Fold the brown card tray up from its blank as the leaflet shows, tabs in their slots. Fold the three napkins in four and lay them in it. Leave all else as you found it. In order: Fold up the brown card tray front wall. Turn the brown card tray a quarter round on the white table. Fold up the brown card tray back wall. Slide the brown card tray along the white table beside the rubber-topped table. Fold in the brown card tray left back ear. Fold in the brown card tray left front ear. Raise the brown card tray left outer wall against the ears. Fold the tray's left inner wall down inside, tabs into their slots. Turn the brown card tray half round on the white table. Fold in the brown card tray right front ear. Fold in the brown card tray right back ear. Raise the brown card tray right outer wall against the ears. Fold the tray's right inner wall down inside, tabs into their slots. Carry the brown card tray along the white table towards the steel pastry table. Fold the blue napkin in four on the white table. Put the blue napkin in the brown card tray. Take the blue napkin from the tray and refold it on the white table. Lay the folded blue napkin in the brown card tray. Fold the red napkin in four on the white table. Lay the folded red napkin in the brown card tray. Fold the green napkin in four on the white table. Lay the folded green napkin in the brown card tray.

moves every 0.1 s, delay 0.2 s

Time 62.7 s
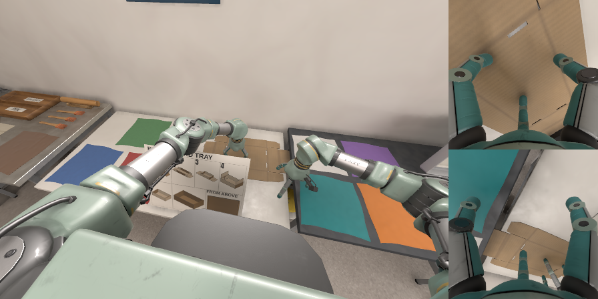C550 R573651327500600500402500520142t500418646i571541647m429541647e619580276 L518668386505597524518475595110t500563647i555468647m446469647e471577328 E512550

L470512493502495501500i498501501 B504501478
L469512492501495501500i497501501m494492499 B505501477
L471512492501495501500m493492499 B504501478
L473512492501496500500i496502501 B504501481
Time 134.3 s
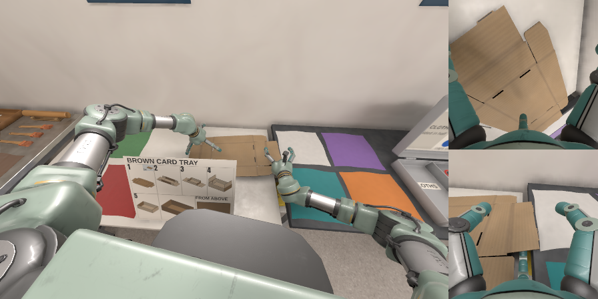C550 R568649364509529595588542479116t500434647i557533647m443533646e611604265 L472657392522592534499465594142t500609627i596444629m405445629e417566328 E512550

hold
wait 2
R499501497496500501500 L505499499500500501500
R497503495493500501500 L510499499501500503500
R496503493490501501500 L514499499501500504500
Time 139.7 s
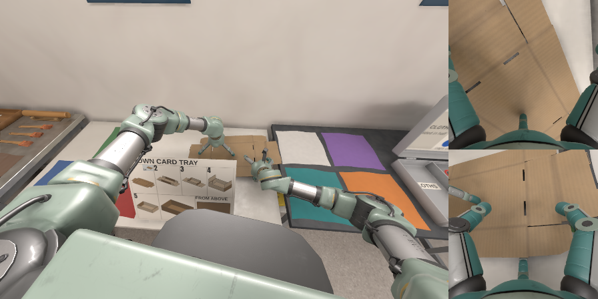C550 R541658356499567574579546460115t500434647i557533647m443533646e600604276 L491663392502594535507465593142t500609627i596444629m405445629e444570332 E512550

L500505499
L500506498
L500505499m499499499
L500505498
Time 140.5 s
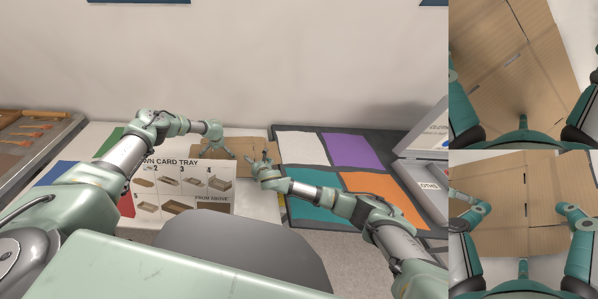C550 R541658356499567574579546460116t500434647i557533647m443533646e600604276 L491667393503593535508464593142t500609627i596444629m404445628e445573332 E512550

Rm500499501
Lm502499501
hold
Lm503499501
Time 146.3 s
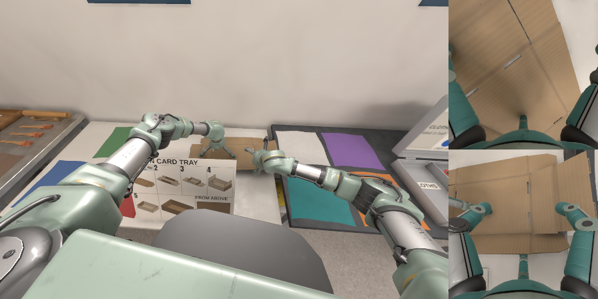C550 R542652363494576565579544456118t500434647i557533647m440535646e601594284 L492669394502594535507465594142t500609627i594445629m403445628e448576331 E512550

R500494511 Li503499497m506500504
R500494510m512488501
R500495508 L498507498502501505500m507499504
Rm512487501 L498507498
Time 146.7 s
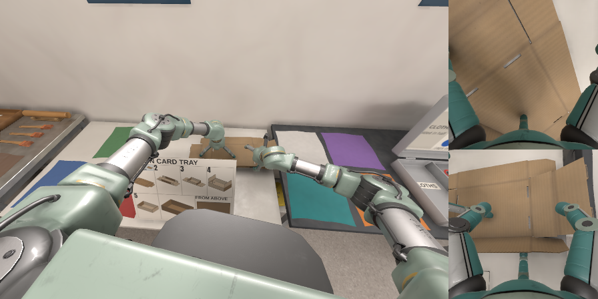C550 R542651366494576565579544456118t500434647i557533647m441535646e600592286 L492670394502594535507465594142t500609627i596445628m403446628e448576331 E512550

R499497502 Lm507498504
Rm511489501 L498508497i502498498m507497503
Lm507496503
Li502498498
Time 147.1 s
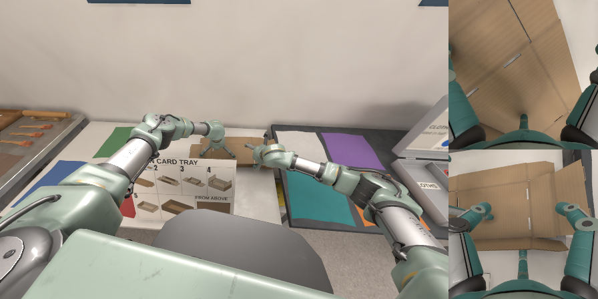C550 R542650368494576565578544456116t500434647i557533647m443532646e600591287 L492670394502594534507465594142t500609627i595446629m404447629e449576331 E512550

L497509497
Rm510491502 L497510497m507496503
L498511498i499500501
L498511498m507496503
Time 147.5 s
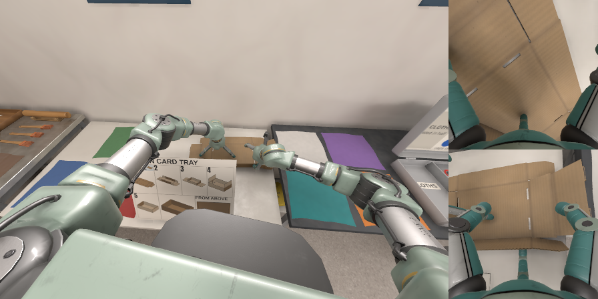C550 R542650368494576565578544456115t500434647i557533647m443532646e600591287 L492670394503594535507465594142t500609627i598444627m404446629e449576331 E512550

L498512497i498501502m507496503
Rm509492501 L498512497i497501502m507496503
L498513497i497502503
Li496502503
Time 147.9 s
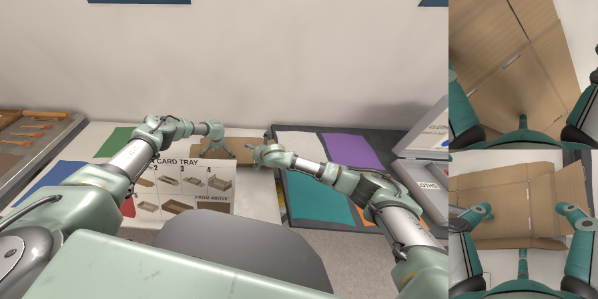C550 R542650368494576565578544456115t500434647i557533647m444532647e600591287 L492670395503594534506466594142t500609627i598443626m404445628e449577331 E512550

L498513497
Rm508493501 Li496502503
Rm508493500 Lm508497504
Li497502503
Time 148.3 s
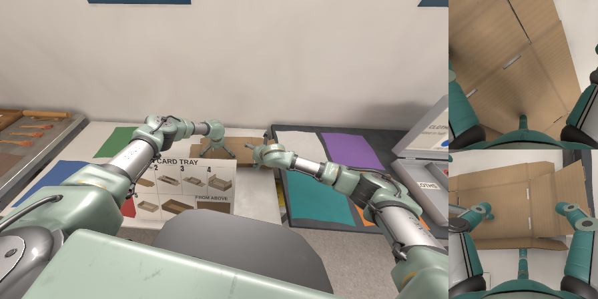C550 R542650368494576565578544456115t500434647i557533647m444532647e600591287 L492670395502594533506467594142t500609627i596444628m403445628e450577331 E512550

Lm509497505
Rm507493501 Li496502503
R500499501m507493501
R500499504500501500500 Lm510497505
R501498508 L499513497i496503503
R501498513498501501500m507494501
R502498517496500501500 Lm510497505
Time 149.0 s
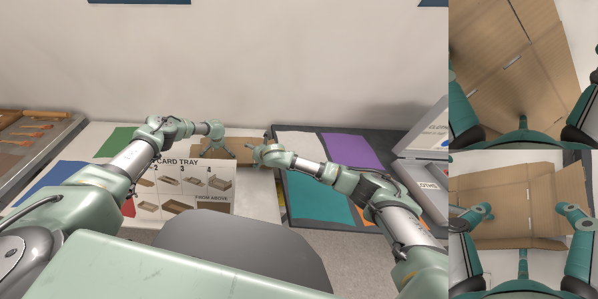C550 R542650368494576565578544456115t500434647i557533647m444532647e599591287 L492670395502594533506467594142t500609627i596445628m403444627e450577331 E512550

R502499519495500501500 Li496501502m511497505
R501501520495500500500m507493501
R501502519495500500500 L498514498
R501503518495499500500m508493501 Li497500502
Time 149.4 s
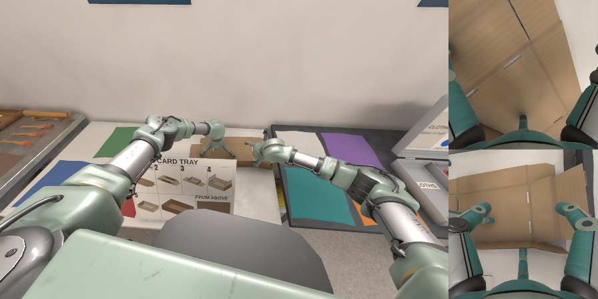C550 R543650373493578562578543454116t500434647i557533647m442533646e597589291 L492670395502594533506467594142t500609627i596446629m404445628e450578331 E512550

R501503517494499500500
R502504517495499500500m509493501 Li497499501
R501504515496500500500m510494501
R502504512 Li496499502
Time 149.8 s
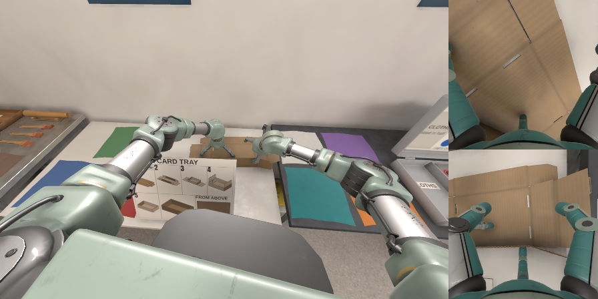C550 R543650378492582556578540452117t500434647i557533647m441533646e593586295 L492670395502594533506467594142t500609627i596446629m405445629e450578331 E512550

R501503508m511494502
hold
Rm510495502
hold
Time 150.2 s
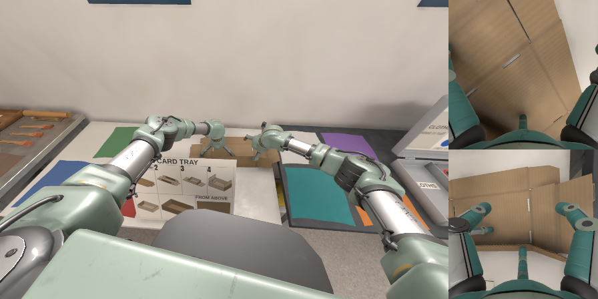C550 R543651382492584553578538451116t500434647i557533647m442532646e590584297 L492670395502594533506467594142t500609627i596446629m405445629e450578331 E512550

Li497498502
Rm509496501 Li497498501m509497504
R502501496 Li496499502
R502499489502500499500
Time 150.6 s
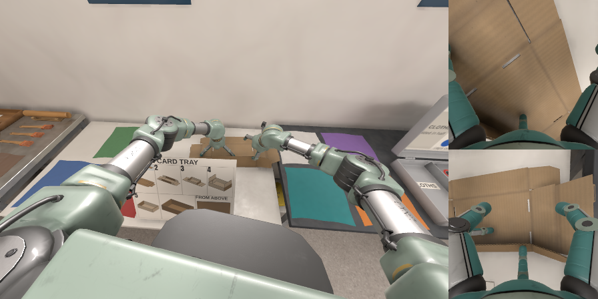C550 R543651382492584553578538451115t500434647i557533647m443532647e589584297 L492670395502594533506467594142t500609627i596445628m405445629e450578331 E512550

R502499482
R502500480m506498501
R501501481m504500501
R501503482m501501500
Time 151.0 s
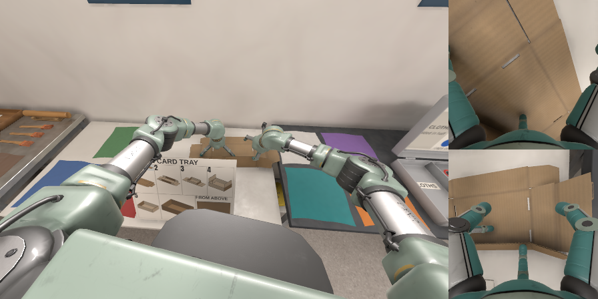C550 R543651380492584554578539451113t500434647i557533647m447530647e592585296 L492670395503594533506467594142t500609627i596445628m405444628e450578331 E512550

R499504483m499502500
R499505483m497502500
R499506484m497502500
R499507485m497502500
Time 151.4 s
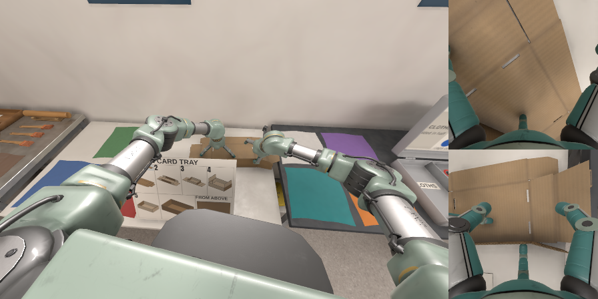C550 R543651374492584554578539452111t500434647i557533647m449530648e596586293 L492670395503594533506467594142t500609627i596445628m405444628e450578331 E512550

R499507488m497502499 Lm508498504
hold
hold
Rm499500500
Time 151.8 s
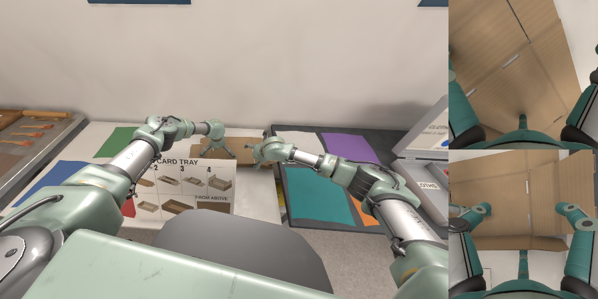C550 R543653368493584554579539452114t500434647i557533647m445533647e598588291 L492670395502594533506467594142t500609627i596445628m405444628e450578331 E512550

Li496500502
hold
Lm509498505
Lm509498505
R499500501
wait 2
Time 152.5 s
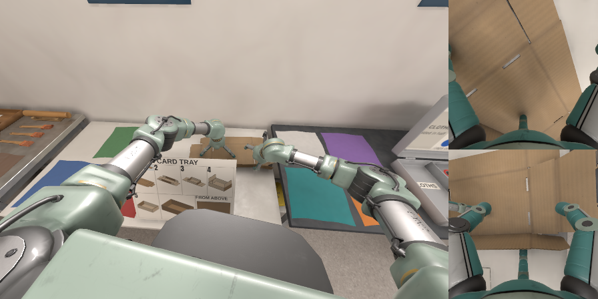C550 R542654368493584554579539452116t500434647i557533647m443533647e598588290 L492670395502594533506467594142t500609627i595445629m404445628e450578331 E512550

hold
R501496504500503501500 Li498499501
R503492508501505503500 Lm510498506
R505489512501507504500
R506491514502508505500
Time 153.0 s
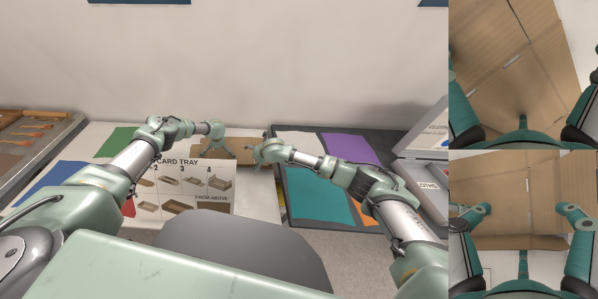C550 R542654368493584555578539451116t500434647i557533647m443533647e598588291 L492670395502594533506467594142t500609627i595445629m404445628e451578331 E512550

R506493516502508505500 Lm511499506
R506495517503508505500m503497500
R505497516503506504500m505496501
R504499516503505503500 Li498500502
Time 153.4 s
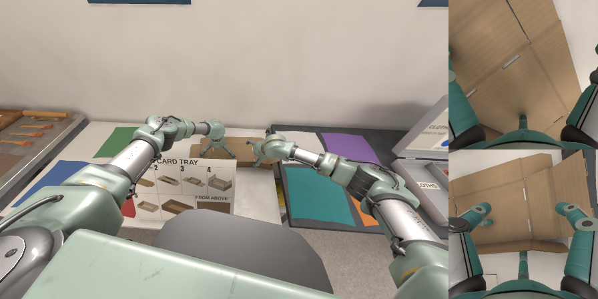C550 R544651373493582557571544445119t500434647i557533647m439536646e597588291 L492670395502594533507467594142t500609627i595444628m404445628e450578331 E512550

R502502515m508494502 Li497500502
R502503516m509494502
R501504514m510493502
R501505513m511493502
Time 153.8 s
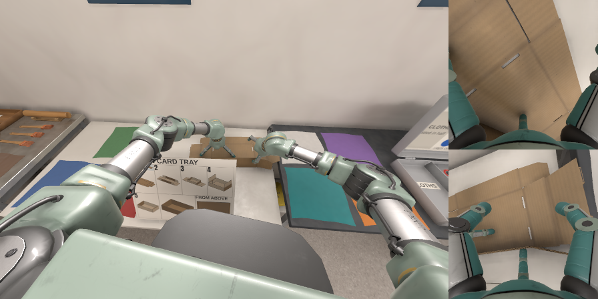C550 R546651378493580559566548442120t500434647i557533647m438536645e595588292 L492670395503594533507467594142t500609627i596444628m405445629e450578331 E512550

R501505512m512492502
R501506511m513492502 Li496501503
R500505509m514492502
R501506507m513492502
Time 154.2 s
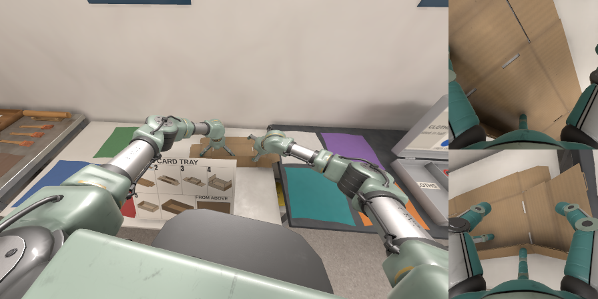C550 R546653382493581559566548442119t500434647i557533647m439535645e593588294 L492670395503594533507467594142t500609627i596445628m405445629e450578331 E512550

Rm513492502
Rm513491502
Li496500502m509498505
R500503504m513492503 L497515498
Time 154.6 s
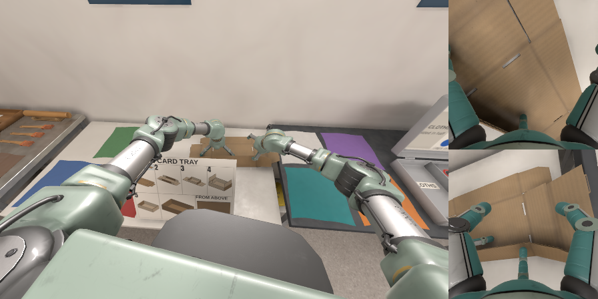C550 R546653384493581558566547442117t500434647i557533647m441534645e591588295 L492670396503594533506467594142t500609627i596445628m405445629e451578332 E512550

Rm513492503
Li497499502m510497505
hold
hold
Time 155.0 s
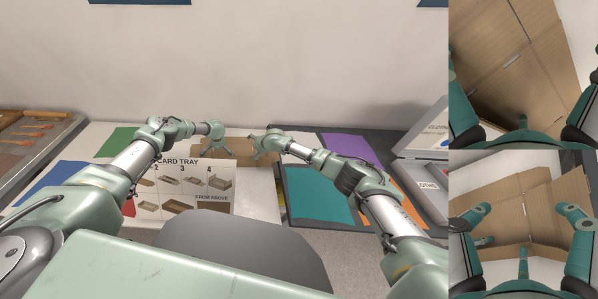C550 R546653384493581558566547442115t500434647i557533647m444533646e591588295 L492670396502594533506467594142t500609627i595446629m404445628e451578332 E512550

hold
Rm508492502
Rm507493502
R500504502
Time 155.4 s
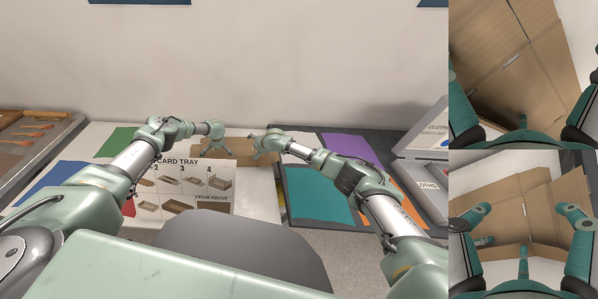C550 R546653384493581558566547442114t500434647i557533647m446532647e591588295 L492670396503594533506467594142t500609627i596444628m404445628e451578332 E512550

Rm505495502 L497515498
R500504501m504495501
R500501497504500499500m502496501 Li495501503
R499498493m501497501
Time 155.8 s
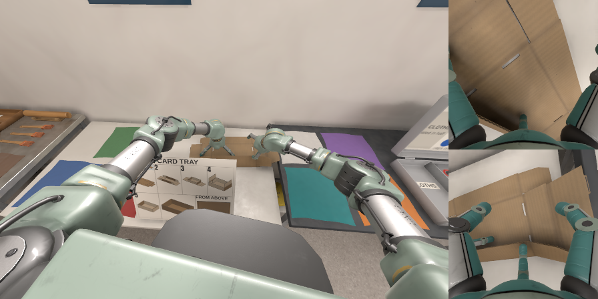C550 R546653384493581558566547442112t500434647i557533647m448530648e591588295 L492670396503594533506467594142t500609627i596444628m404445628e451578332 E512550

R498495488504500499500m500498501
R498494485m499500500
R498495482m497501500
R498496481m496502499
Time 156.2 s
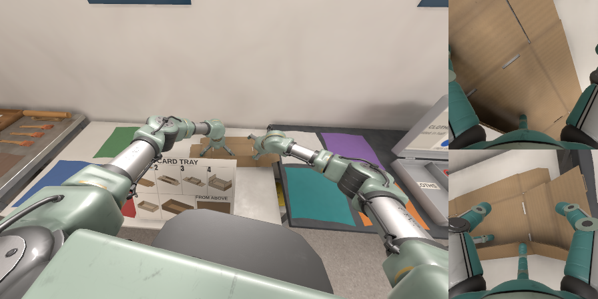C550 R546652381493580560567548443111t500434647i557533647m449528648e593588294 L492670396502595533506467594142t500609627i595445629m404445628e451578331 E512550

R498498480m496503499
R498500481m497503499 Li497500502
R498503481m497503499
R499504483 Lm511498506
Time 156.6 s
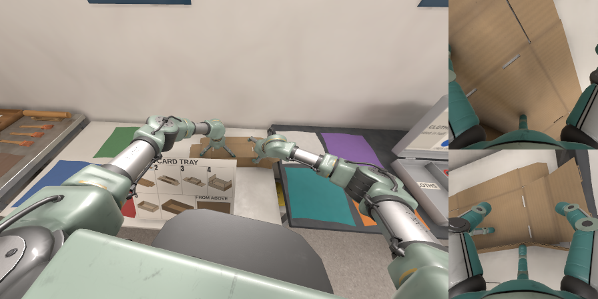C550 R545651375493579561567549444114t500434647i557533647m445531647e597589291 L492670396502595533506467594142t500609627i595445629m404445628e451578331 E512550

R498503488
hold
hold
R500500500m501500500 Li496501503
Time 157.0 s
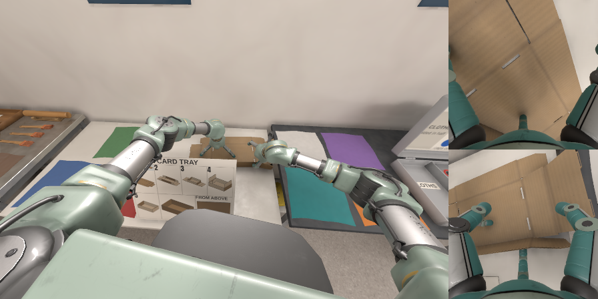C550 R545652370494579561567549444116t500434647i557533647m442533647e599591288 L492670396502595533506467594142t500609627i596444628m404445628e451578331 E512550

hold
Rt500501500i499500500
R500495498t500510500i492495500m508495500 L497511497
R499489496t500512500i489494500m511494500e502499499 L497507496
R499482493i490494500m499500500 L497503496m511498506
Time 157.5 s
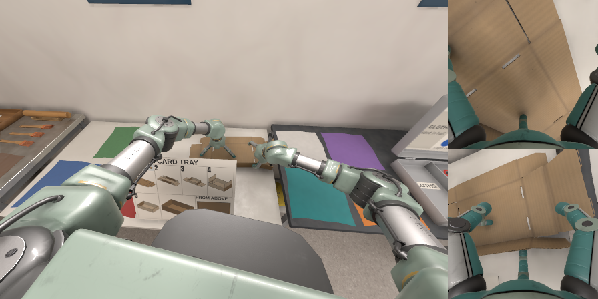C550 R545652370494579561567549444115t500435647i557533647m443533646e600591288 L492670396502595533506467594142t500609627i596444628m404445628e451578331 E512550

R498479492t500505500i490494500m497502500 L498500496i497501503
R498480492499504501500t500503500i489494500 L498496496i497501502
R497483493498509504500t500504500i490494500 L497492496
R496485495496514506500t500506500i491495500 L497489496i500500499m508499505
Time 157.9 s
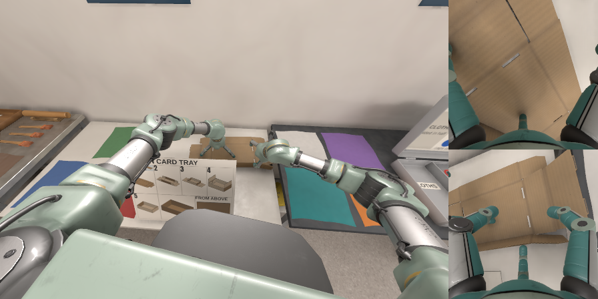C550 R545647367494579561567549444096t500446647i544525647m444532646e601590286 L492669394502594534507466594142t500609627i594445630m406444629e449576331 E512550

R495487496495517508500t500507500i496498500 L498486498i503499498m506499504
R495487497495518508500t500509500i496498500 L498483498m503499502
R495488497495518508500t500500499m503498501 L498481497i503499498m499501500
R495487497495517507500t500508499i487492497m515491501 L495478496499497499500m497502499
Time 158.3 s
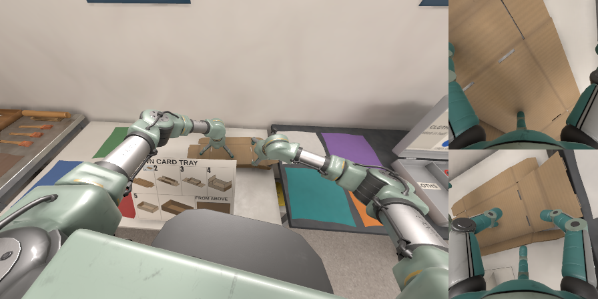C550 R544643365497581558554550432085t500453647i535520647m444533646e601588287 L492666393499593536508464593142t500609627i594445630m413442633e448573331 E512550

R496487497495517507500t500504500i499499500m504498500 L491476494497492496500m493502496
R495488497495517508500m507495499 L486474493495487494500m493502496
R494490497495517508500t500502500m509495499 L483472492493484492500m494501496
R493492497495518508500t500502500 L481471491493483492500
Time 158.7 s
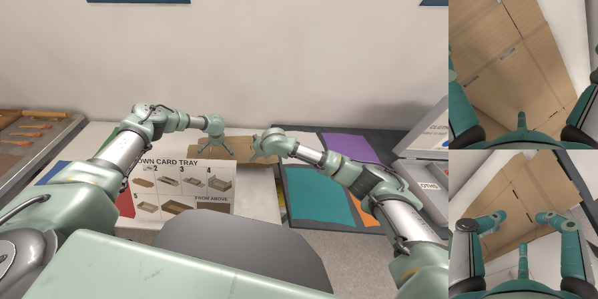C550 R543639365501584554535550421070t500460646i529516646m452528647e598587289 L490660392499594534504466594142t500609627i595445629m409444632e444569332 E512550

R492494496494518508500m511494500 L480471491492483492500e479479501
R491496496494519508500t500506499i493496498 L480472491492484492500e479481500
R490498497495519509500t500517495i480489492m519489495 L481473492492484492500
R490499497495519509500t500499500i502501500m504498500 L483476492493483492500
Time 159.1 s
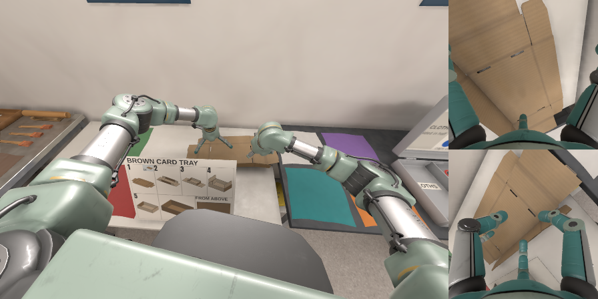C550 R540637364503588548513547413063t500462646i532518647m462522646e595586292 L484651390502596527483474595142t500609627i595445629m405445629e436562333 E512550

R489499497495518509500 L486480492493483492500
R489499496494518508500i512507504 L488485493492482492500
R489499497495518508500 L489488494492482491500
R490500497495519508500 L490489494492482491500
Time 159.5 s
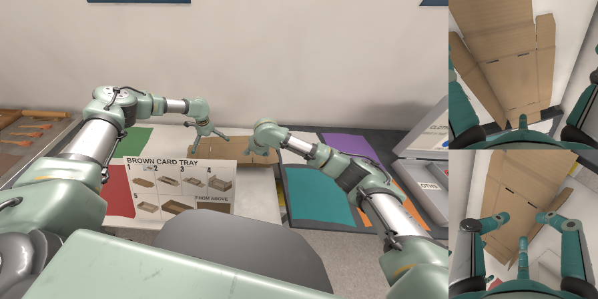C550 R537637363504591542489542410055t500464646i530517646m469518646e591586294 L478643388507598519463484592142t500609627i595445629m405445629e428556332 E512550

R490500497495519509500m499500500 L490490494492482491500
R489500496494519509500 L491490494492482491500
R490499496494518509500 L491490494492482491500
R489499496495518509500 L491490494492482491500
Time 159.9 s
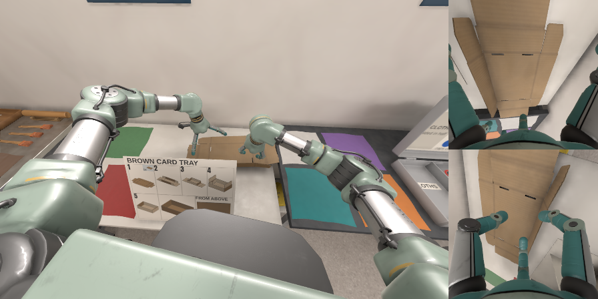C550 R534637362503593536466535412059t500462646i533519647m468519646e587586296 L475640386513598512444498583142t500609627i595445629m405445629e423555331 E512550

R490500497495518508500 L491490494492482492500
R489500497495518508500 L491490494492482492500
R489501498495516507500 L491490493492482491500
R489502498496514506500 L491490493492482491500
